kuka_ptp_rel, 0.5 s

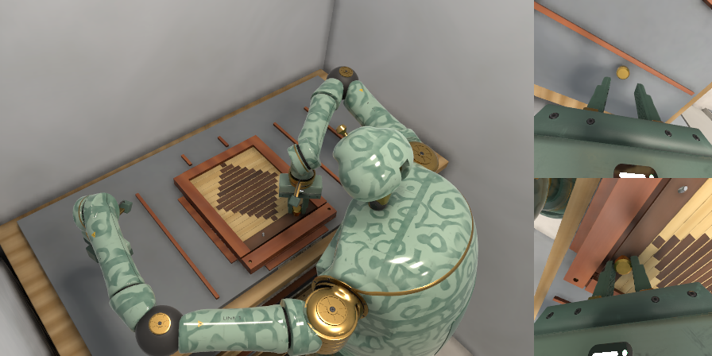R joints 115 33 -95 137 128 -101 14, 346 -102 69, -1 1 -100, 87 50 -1, 27. L joints 108 43 -85 73 131 -121 -24, 622 316 106, 0 1 -100, -100 9 0, 40. Torso joints 202. Base. Camera 41 663 1137, 31 -58 -76, -85 -52 5

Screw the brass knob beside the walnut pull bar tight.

R: PTP_REL {A1 0.38, A2 -0.04, A3 0.32, A4 -1.39, A5 0.98, A6 -0.39, A7 -1.19}
R: GRIP(18.0)
L: PTP_REL {A1 -0.13, A2 -0.08, A3 0.02, A4 -0.20, A5 -0.10, A6 0.07, A7 -0.16}
